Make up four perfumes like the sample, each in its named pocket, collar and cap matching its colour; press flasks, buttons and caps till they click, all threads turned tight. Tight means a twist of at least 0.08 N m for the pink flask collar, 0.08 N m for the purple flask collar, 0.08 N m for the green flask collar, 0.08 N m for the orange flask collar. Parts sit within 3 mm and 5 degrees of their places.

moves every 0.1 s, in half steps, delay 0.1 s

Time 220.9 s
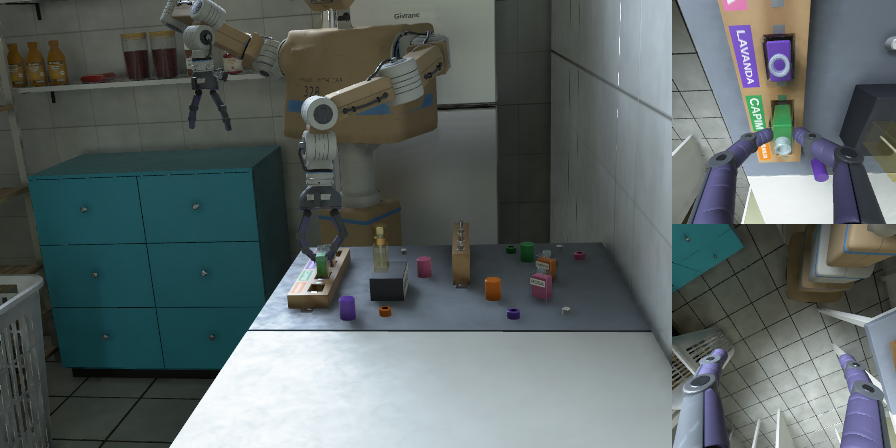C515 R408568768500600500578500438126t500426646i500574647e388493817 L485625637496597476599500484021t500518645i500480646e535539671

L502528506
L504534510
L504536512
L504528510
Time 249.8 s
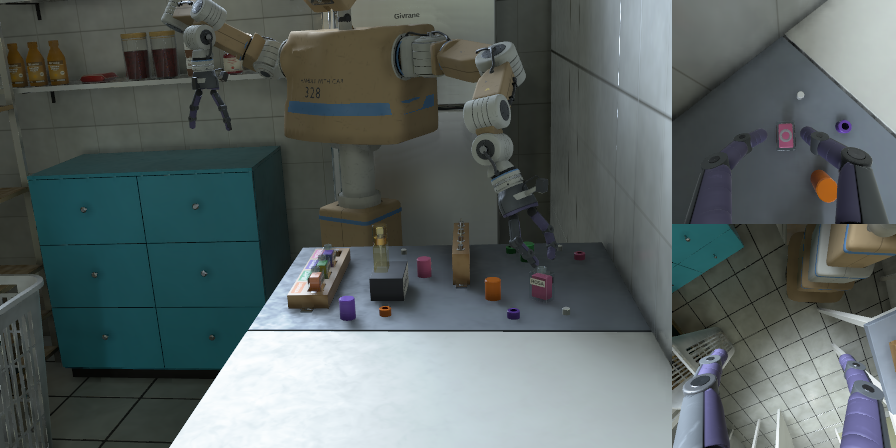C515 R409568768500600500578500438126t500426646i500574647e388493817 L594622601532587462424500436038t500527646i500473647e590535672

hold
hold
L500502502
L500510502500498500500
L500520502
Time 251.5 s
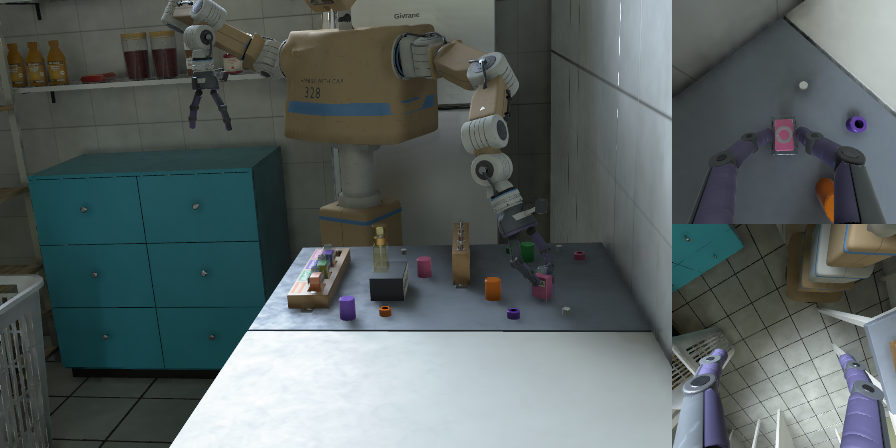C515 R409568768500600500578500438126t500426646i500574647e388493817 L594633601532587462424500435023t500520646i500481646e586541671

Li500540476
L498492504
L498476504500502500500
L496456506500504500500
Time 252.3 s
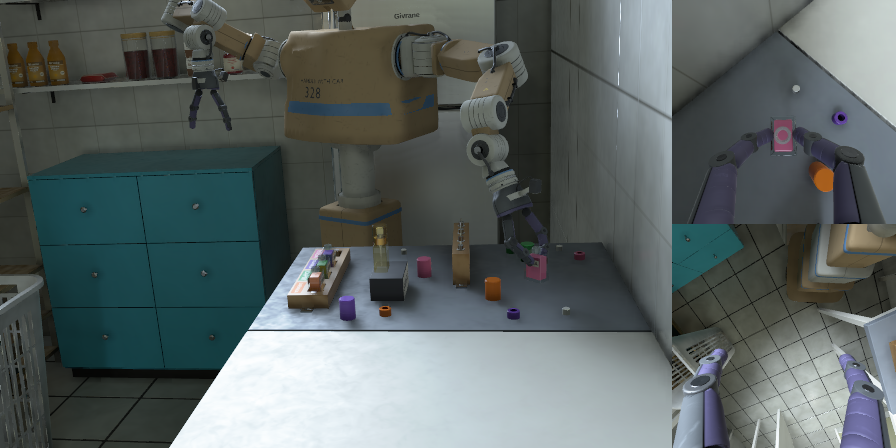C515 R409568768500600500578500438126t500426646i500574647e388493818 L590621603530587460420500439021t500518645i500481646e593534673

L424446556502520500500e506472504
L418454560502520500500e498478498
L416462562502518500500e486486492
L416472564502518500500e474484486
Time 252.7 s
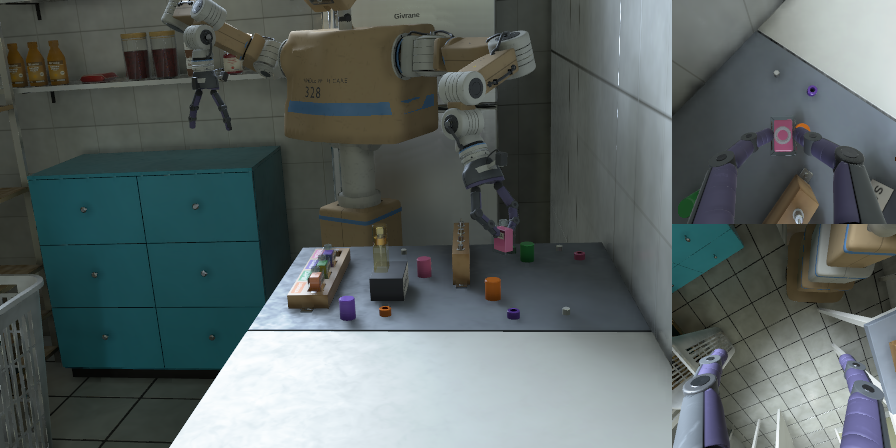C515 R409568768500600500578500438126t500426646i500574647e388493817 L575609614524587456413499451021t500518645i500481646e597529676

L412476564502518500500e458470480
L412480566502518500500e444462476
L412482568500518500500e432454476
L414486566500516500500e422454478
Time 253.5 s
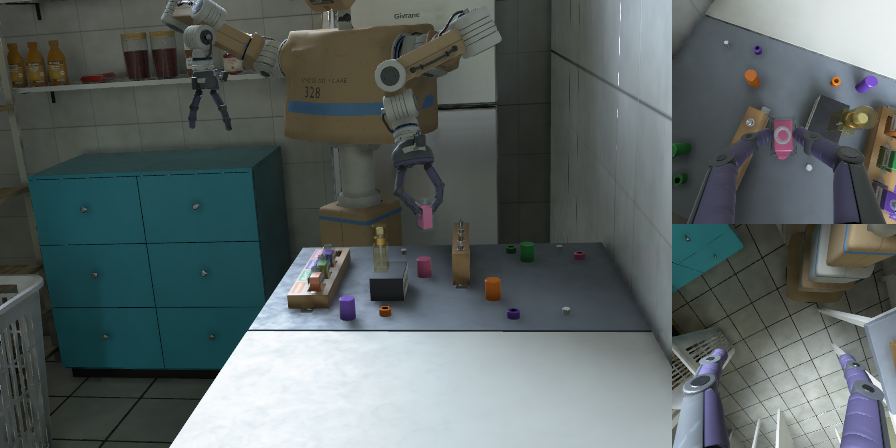C515 R409568768500600500578500438126t500426646i500574647e388493817 L539603640512586451403500475021t500518645i500481646e573514669

L412502566502518500500e390472506
L414506566502518500500e386478516
L414508564502518500500e394490520
L416512564500518500500e400506522
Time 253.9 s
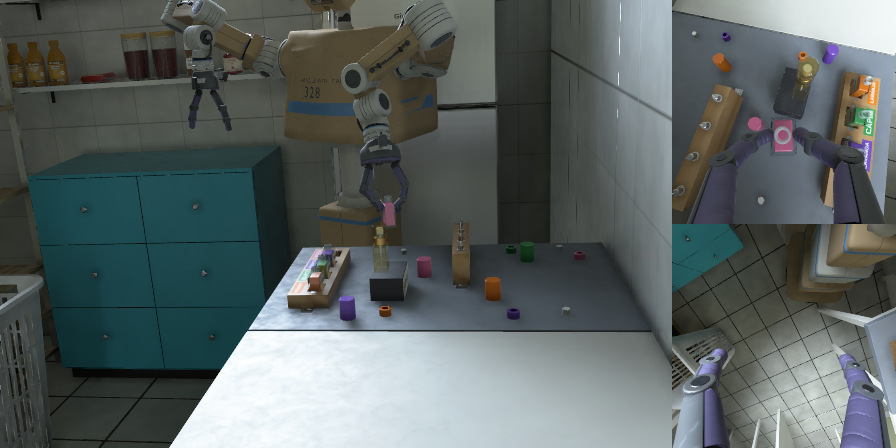C515 R408568768500600500578500438126t500426646i500574647e389493817 L520604653506586450401500488021t500518645i500481646e550508670

L418520562500518502500e406514526
L418526564502520502500e402508540
L426532556502520500500e414514540
L434538550500520500500
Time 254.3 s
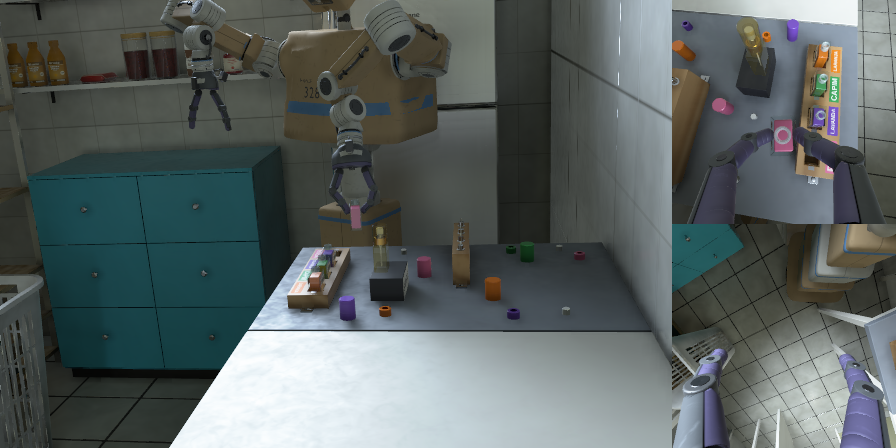C515 R408568768500600500578500438126t500426646i500574647e388493817 L502609666499587450400500502021t500518645i500481646e528509677

L452546538500518502500
L470546526500514502500
L488540512500508502500
L498532504500504502500e502536492
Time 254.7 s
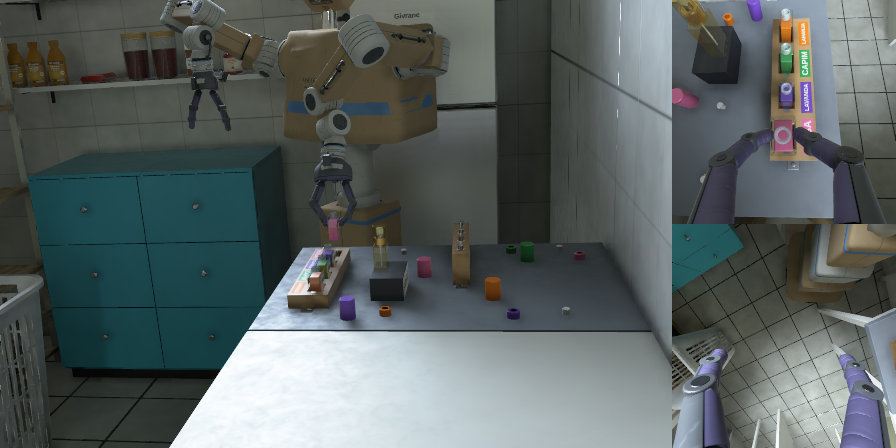C515 R408568768500600500578500438126t500426646i500574647e388493817 L491618674494587450401501514021t500518645i500481646e516517682

L502516502
L504504500500502500500
hold
hold
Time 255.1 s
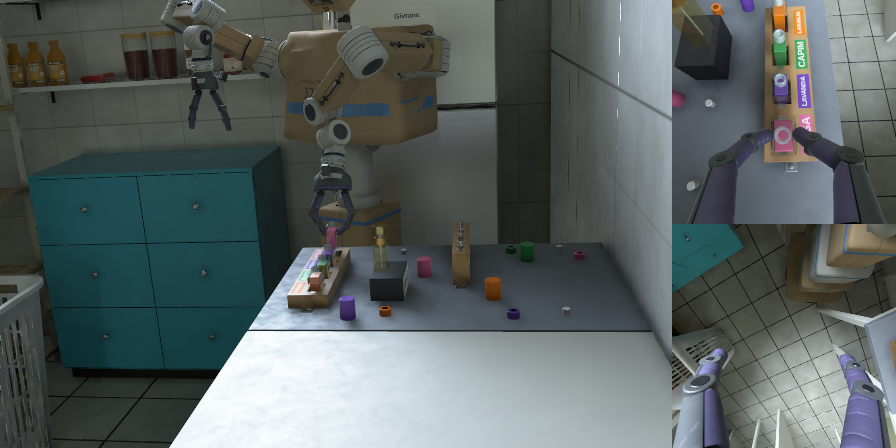C515 R408568768500600500578500438126t500426646i500574647e389493818 L490623675492587451401500516021t500518645i500481646e516522682

L502496502
hold
L504500500
L504506498500498500500
L504506500500498498500
hold
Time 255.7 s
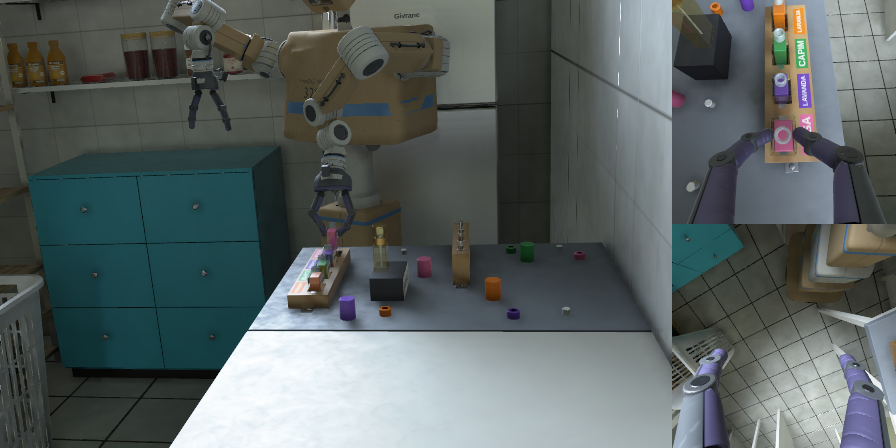C515 R408568768500600500578500438126t500426646i500574647e389493817 L490624675492587451401500516021t500518645i500481646e516523682

hold
hold
hold
L504498500
L506498498
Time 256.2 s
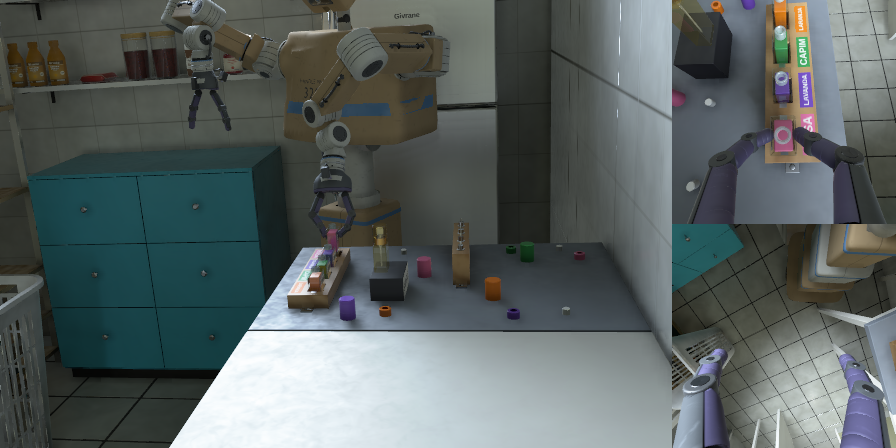C515 R408568768500600500578500438126t500426646i500574647e389493817 L490624675493587451401501516021t500518645i500481646e515523682

hold
L504498500
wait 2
L502498502
L502502502
L502508502
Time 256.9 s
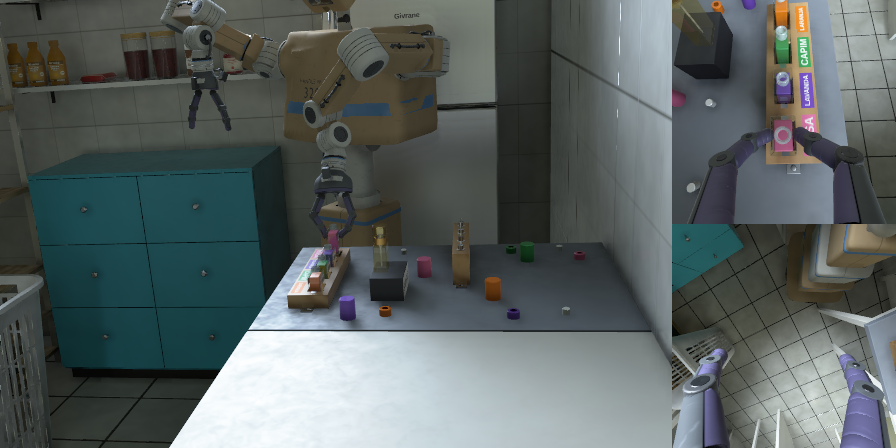C515 R408568768500600500578500438126t500426646i500574647e389493817 L491624674493587451401501516021t500518645i500481646e516523682

L502514500
L502520500
L504524502
L502522502
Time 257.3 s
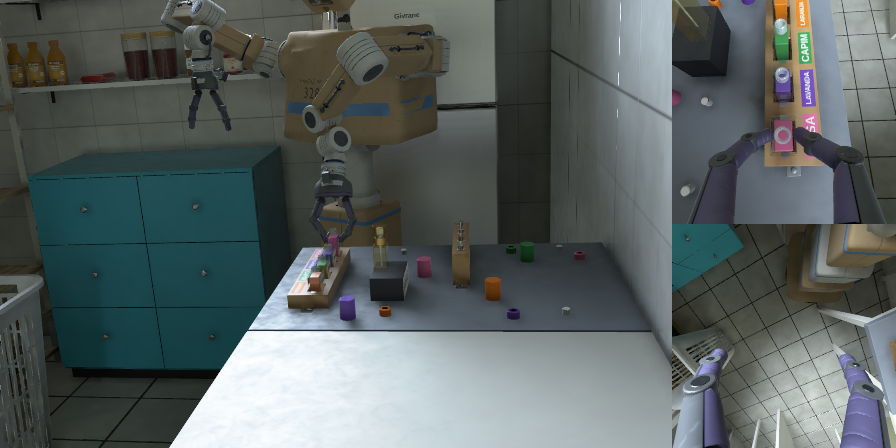C515 R408568768500600500578500438126t500426646i500574647e389493817 L491628674494587451401502515021t500518645i500481646e515526682

L502522502
L502518502
L504520502500502500500
L504520502
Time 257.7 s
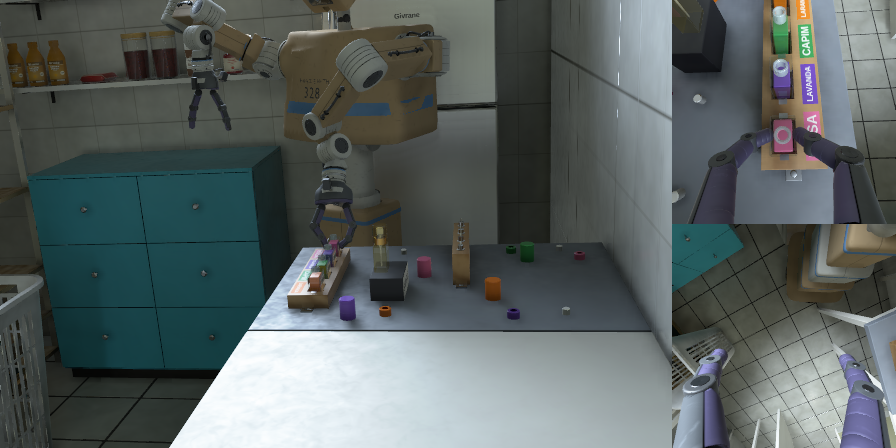C515 R408568768500600500578499438126t500426646i500574647e389493817 L490631674493586450401501516021t500518645i500481646e515529682

L504516502502500500500
L504506502
L506496502
L504492502
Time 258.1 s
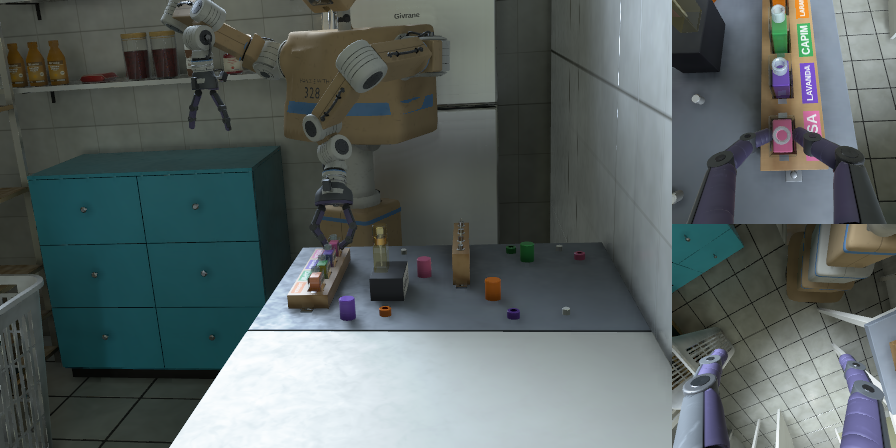C515 R408568768500600500578500438126t500426646i500574647e389493817 L490632674493586450401501516021t500518645i500480645e514530682

L504488502
L504488502
hold
hold
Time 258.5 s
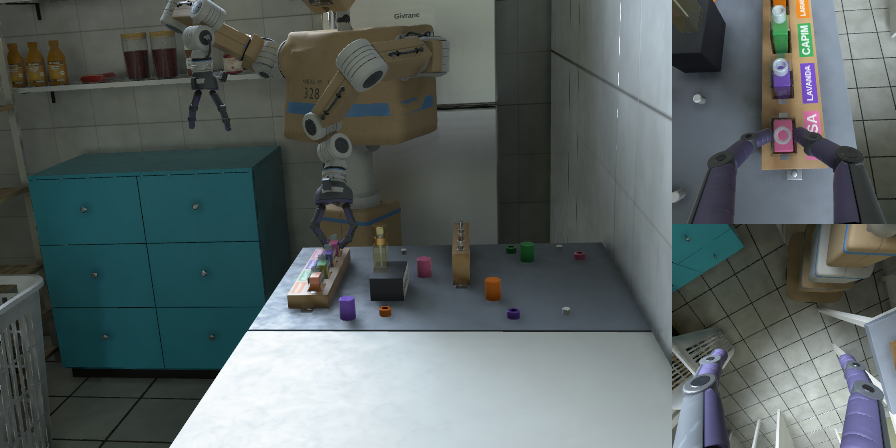C515 R408568768500600500578500438126t500426646i500574647e389493818 L491631674493587451401501516021t500518645i500481646e515529682

L504492502t500485494i500522491
Lt500499500i500501500
L502494502t500502500i500498500
Lt500503500i500496500
Lt500506500i500494500
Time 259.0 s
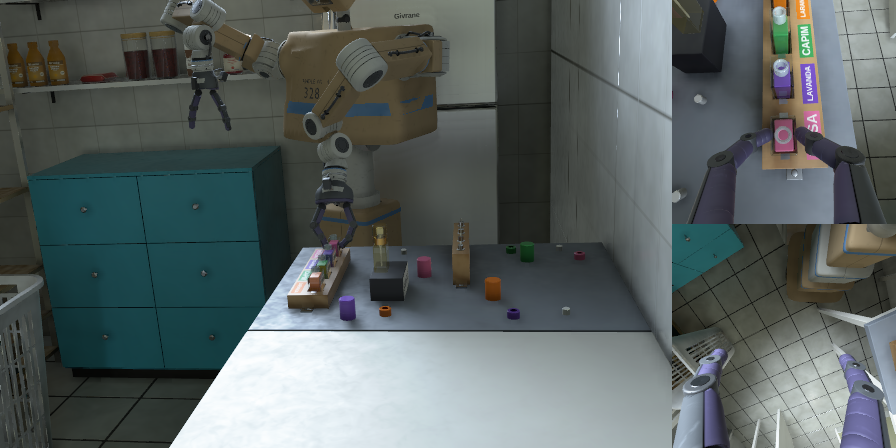C515 R408568768500600500578500438126t500426646i500574647e389493818 L491631674493586450401501516025t500521646i500479646e515529682

Lt500506500i500494500
Li500497500
Li500499500
hold
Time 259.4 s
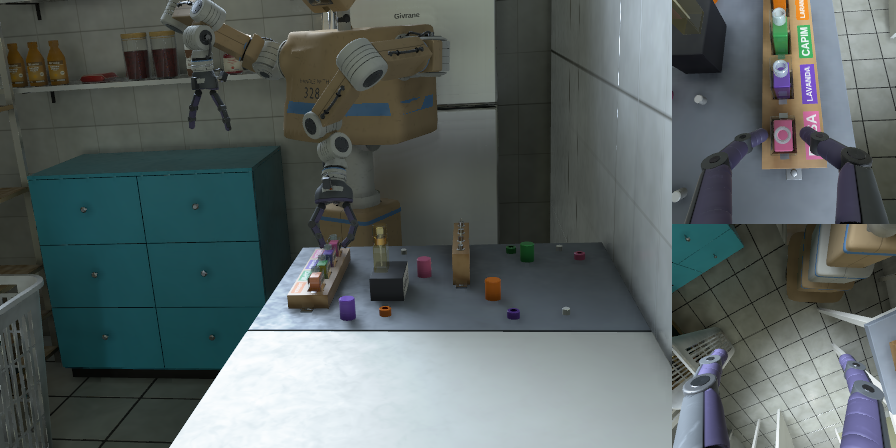C515 R408568768500600500578500438126t500426646i500574647e389493817 L490630674493587450401501516037t500527646i500473646e515529682

L504500502
hold
hold
hold
L504472500
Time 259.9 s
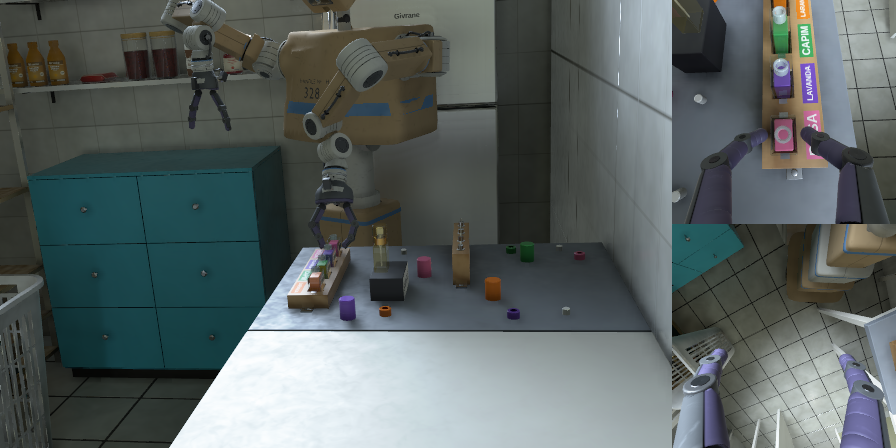C515 R408568768500600500578500438126t500426646i500574647e389493817 L491631675493587450401501516038t500527646i500473646e515529682

L506450502500494500500t500495500i500504500
L514442502502470500500
L528448502506444500500i500504500e494452512
L544456502508428500500t500496500i500504500e496454512
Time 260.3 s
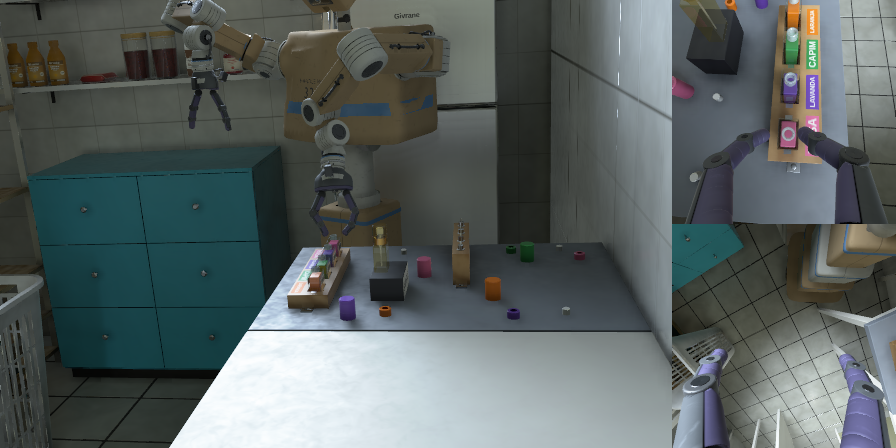C515 R408568768500600500578500438126t500426646i500574647e389493817 L493622675500587451400501503030t500523646i500476646e515523682

L560466504506420502500t500499500i500501500e506458504
L570474504506418502500t500494498i500509497e518470494
L578478504506418502500t500499500i500503500e536476480
L580482504508420504500t500494498i500509497
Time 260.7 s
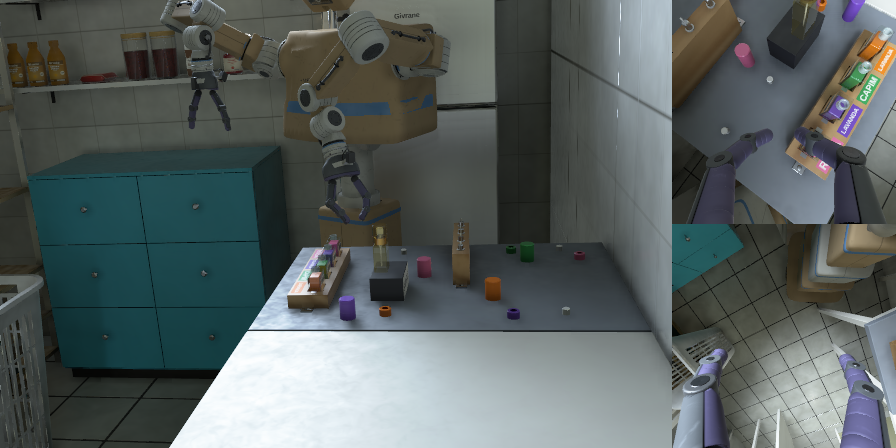C515 R408568768500600500578500438126t500426646i500574647e388493817 L505615676523589462414500449021t500519645i500482645e517514683

L584484502506420504500t500502501i500497501
L586488502506418506500t500495499i500507498
L586490504504420506500t500503501i500496502
L588490504502420506500t500502501
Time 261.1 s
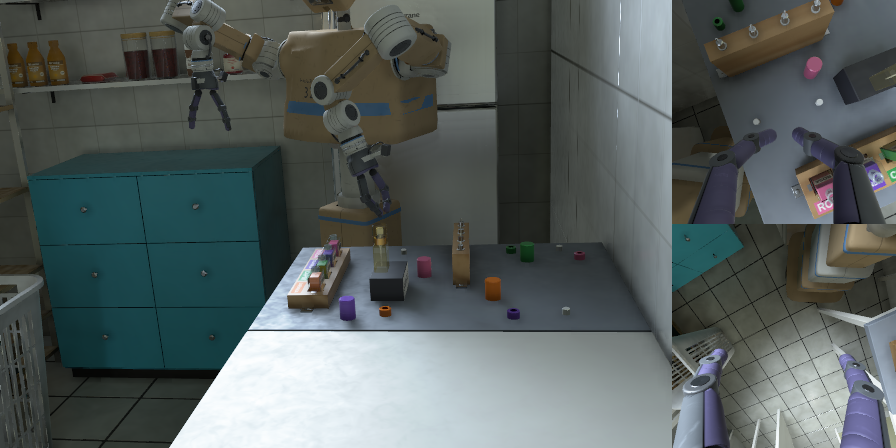C515 R408568768500600500578499438126t500426646i500574647e388493817 L523613677535592483456500410015t500516645i500485644e531512674

L588492504502422506500e604500474
L588494504502420506500
L586496504500422506500
L586498506498420506500
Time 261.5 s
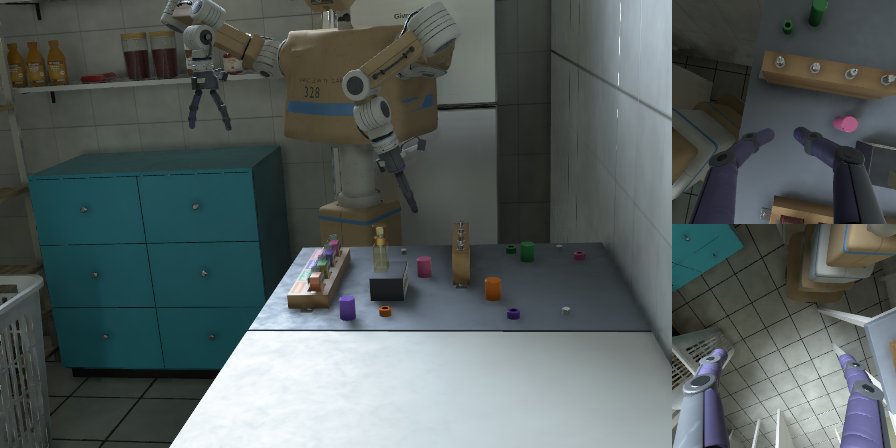C515 R408568768500600500578500438126t500426646i500574647e388493817 L541612678534594504512500401022t500519646i500481646e554512668

L584498506498420506500
L580500506498422504500
L574504506496422504500
L568508506494420504500
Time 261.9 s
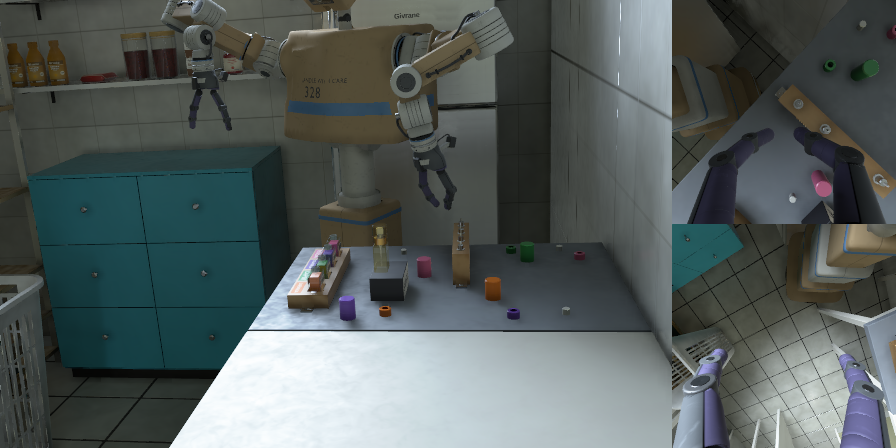C515 R409568768500600500578500438126t500426646i500574647e388493817 L558612679522595520565501424022t500519646i500481646e583516671

L558512506494426502500
L538518504496442500500
L516520502498466500500
L504512502498484500500
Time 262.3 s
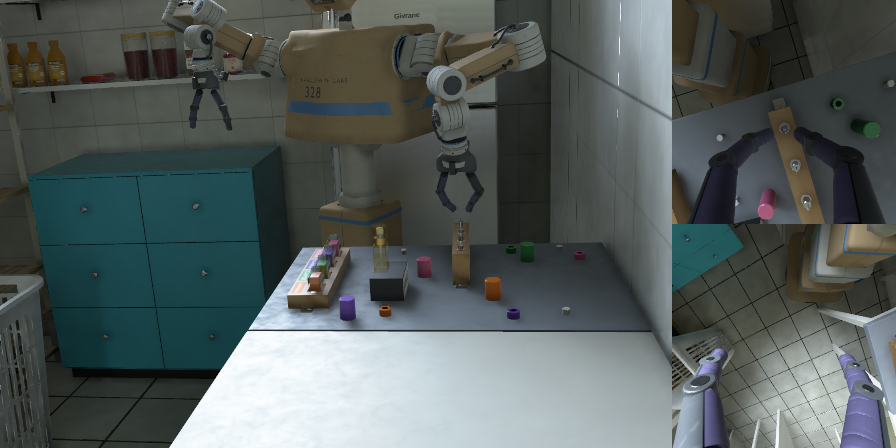C515 R409568768500600500578500438126t500426646i500574647e388493817 L567616679510596524592501462022t500519646i500481646e604525680

hold
hold
hold
hold
hold
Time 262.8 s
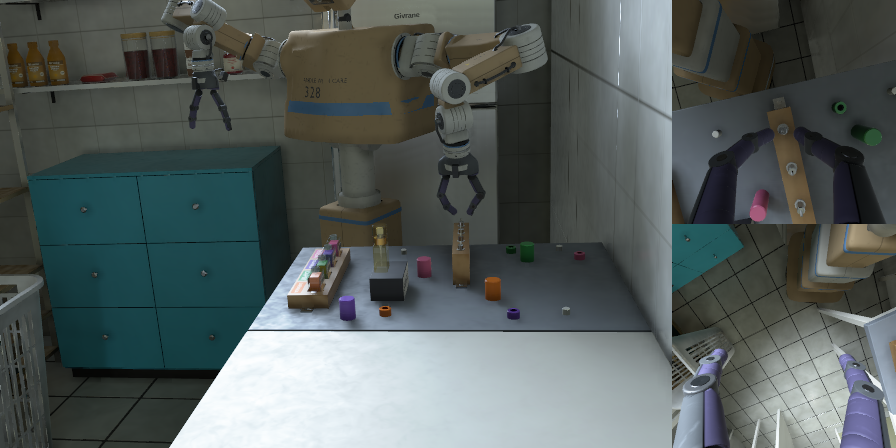C515 R409568768500600500578500438126t500426646i500574647e388493817 L568617679508597524594500466022t500519646i500481646e605526681

L498496504
L496496504
L498496504
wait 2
L500504502
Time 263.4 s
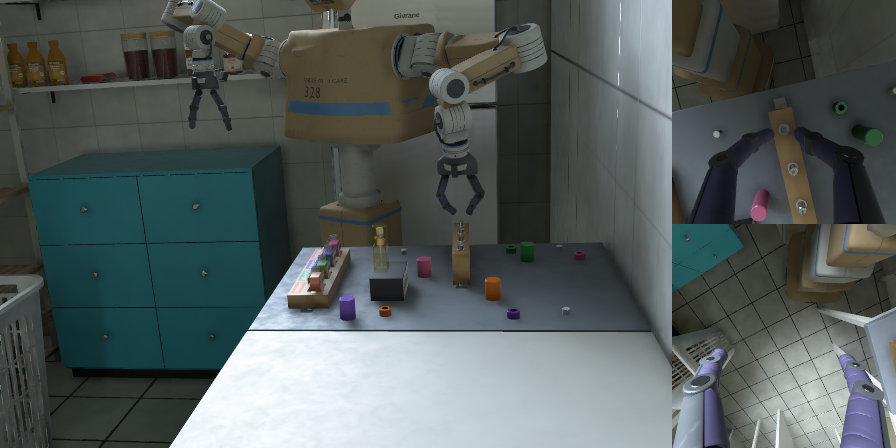C515 R409568768500600500578500438126t500426646i500574647e388493817 L567617679508597524594500466022t500519646i500481646e605526681

L500510502
L500512502
L498512502e494508494
L500516502e490510496
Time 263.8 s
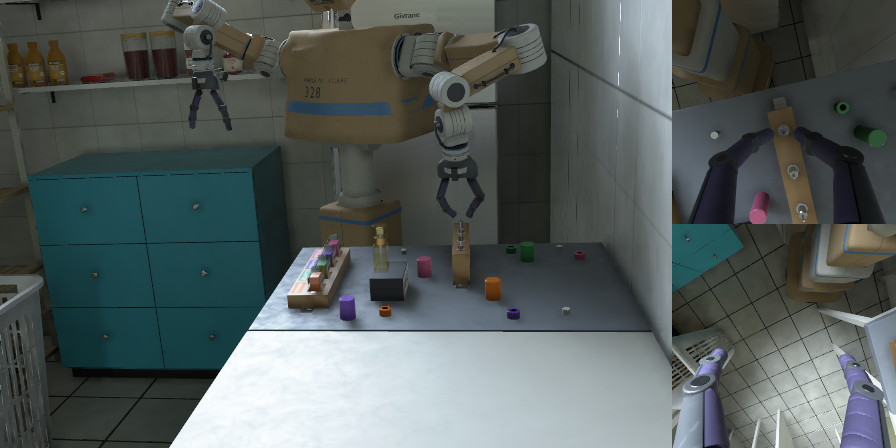C515 R409568768500600500578500438126t500426646i500574647e388493817 L567619679509597524594500466022t500519646i500481646e604527680

L500518502500500500500t500495500i500504500e494508492
L500514502
L500508504t500495500i500504500
Lt500495500i500504500
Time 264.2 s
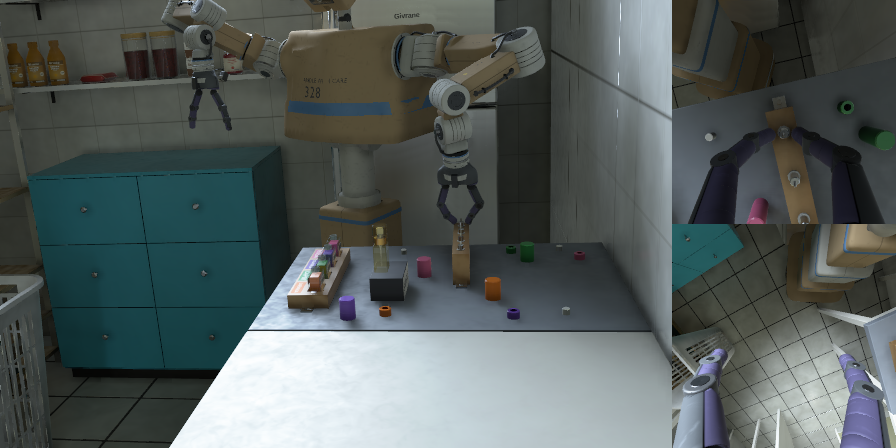C515 R409568768500600500578500438126t500426646i500574647e388493817 L567623679509597525594500466016t500516646i500484646e603528679

Lt500496500i500504500
Lt500495500i500504500
Lt500499500i500501500
Lt500496498i500506497
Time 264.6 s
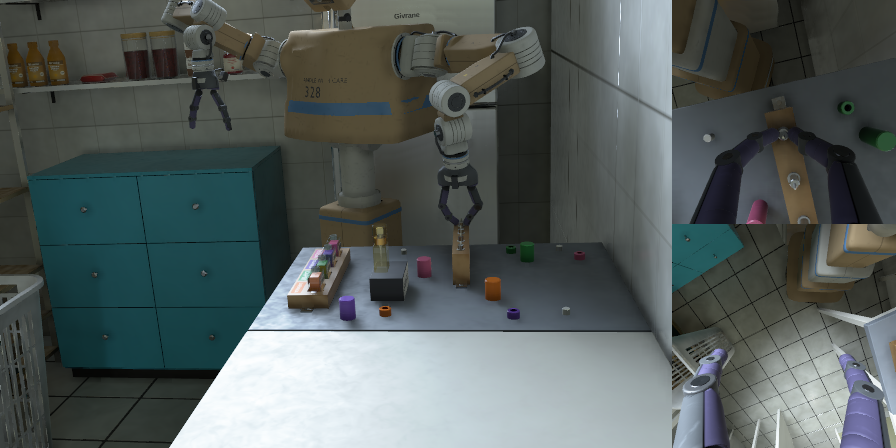C515 R409568768500600500578500438126t500426646i500574647e388493817 L567623679509597524594500466009t500512646i500487647e603528679

Lt500494497i500510496
Li500509496
Lt500493498
L500496502
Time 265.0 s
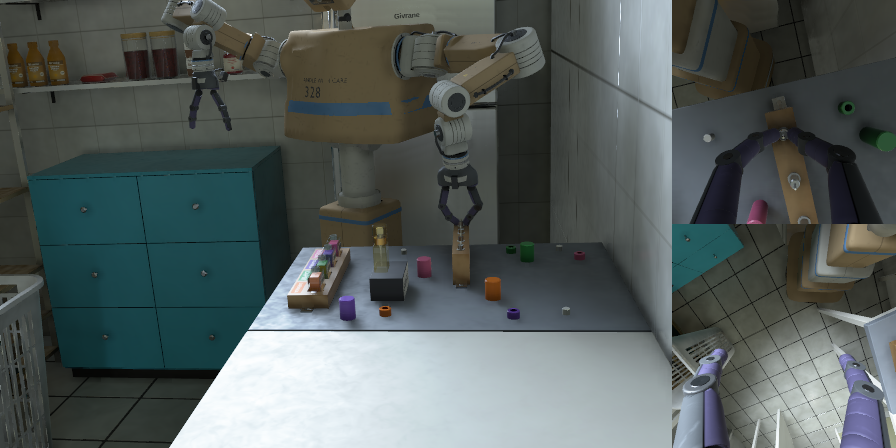C515 R409568768500600500578500438126t500426646i500574647e388493817 L567623679509597524594500466007t500512646i500488646e603528679

L500480502
L500460502t500495498i500507498
L500444504t500497499i500505499
Re500500500 L498434504t500496498i500506498e504472506
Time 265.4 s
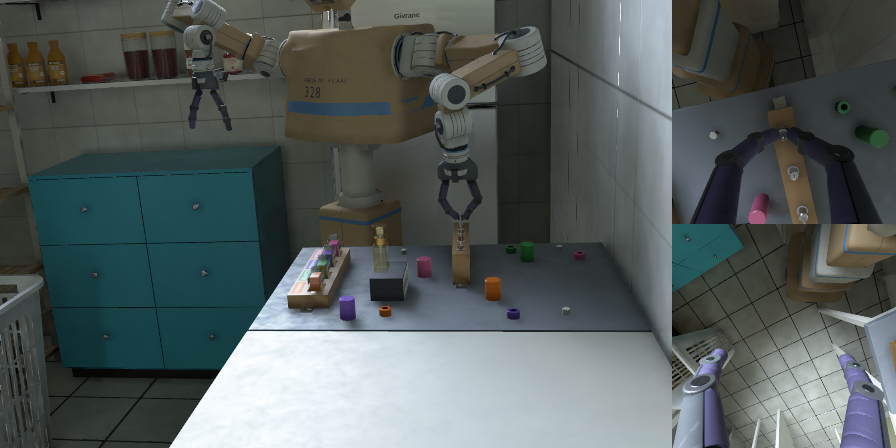C515 R409568768500600500578500438126t500426646i500574647e388493817 L567618679508597524594500466008t500511646i500487646e604528680

L488430502i500508497e490452498
L464432500t500495497i500509496e466444484
L438444498t500494497i500510496e446438472
L416462496
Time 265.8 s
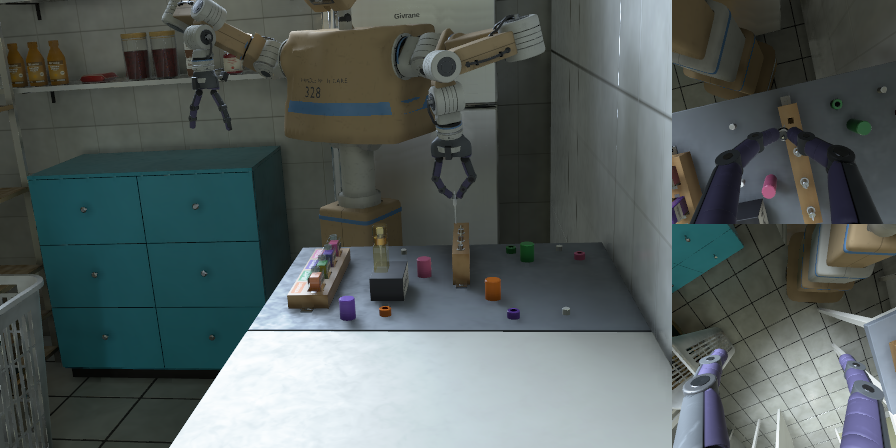C515 R409568768500600500578500438126t500426646i500574647e389493817 L562605679508597524594500466007t500512646i500488646e603521680

L402476494t500494498i500509497
L396486494
L394488496
L394490496
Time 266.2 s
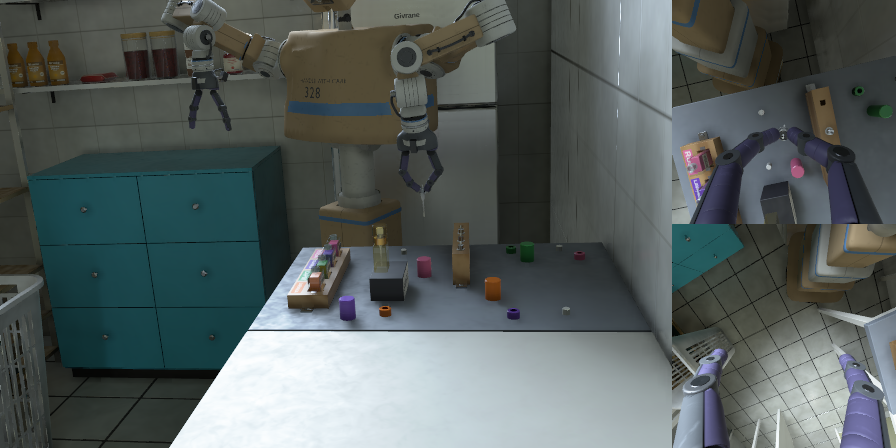C515 R408568768500600500578500438126t500426646i500574647e389493817 L542601677510597524594499466007t500511646i500488646e585510673

L396492494
L396496494
L396498494
L394498494e396498504
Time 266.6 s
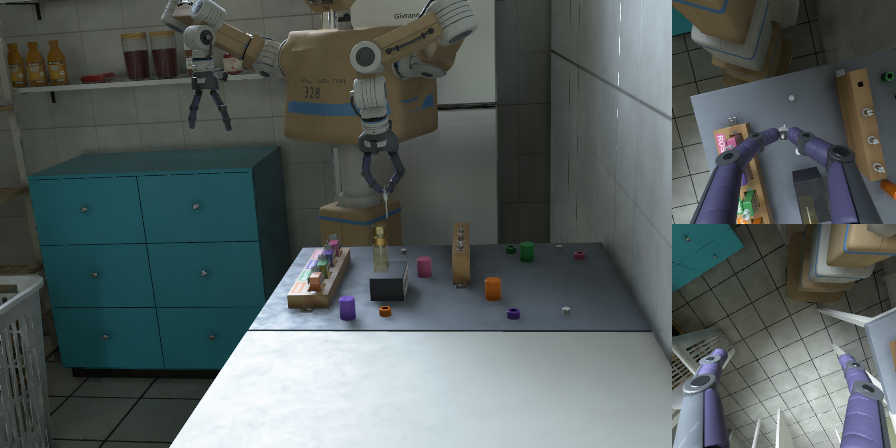C515 R408568768500600500578500438126t500426646i500574647e389493817 L520600676510596525594499466007t500511646i500488646e564507670

L402500496e400500512
L408502496
L418506496
L432510496t500495498i500508497
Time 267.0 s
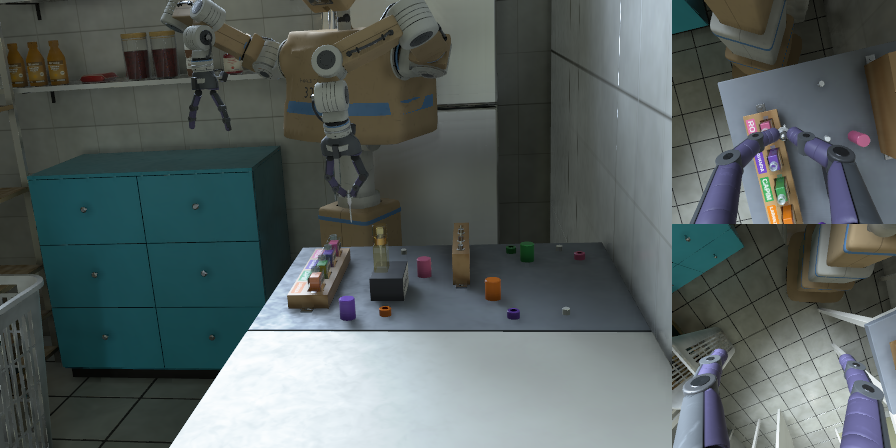C515 R408568768500600500578500438126t500426646i500574647e389493817 L499600674509596525594500466007t500511646i500488646e543507672

L452514498t500494498i500509497
L476520498t500495498i500507497
L494518500
L502510500t500497499i500504499
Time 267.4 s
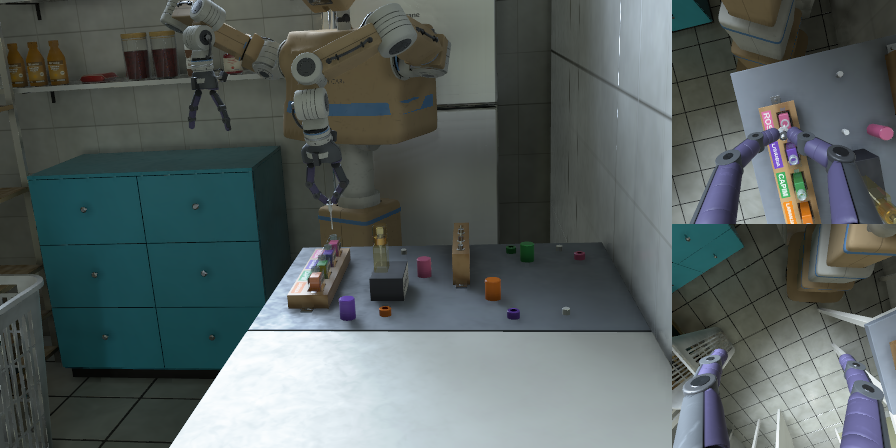C515 R408568768500600500578500438126t500426646i500574647e389493818 L490604674509596525594500466007t500511646i500488646e532511675

hold
L502498502
Li500505498
L504500502500500502500
